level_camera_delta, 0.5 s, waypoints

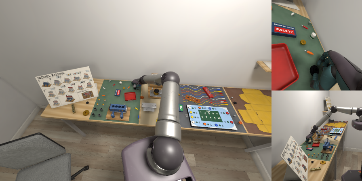R -4 868 737, -2 100 1, -65 -2 76, 15, tips 17 26 106, 17 68 108, 7 44 73, -10 40 63, -21 39 58. Base. Camera 879, 0 78 63, 100 0 0

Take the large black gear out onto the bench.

R535400470500500500501t500500501i499501499m500500500r500500502l500500500 B500500500
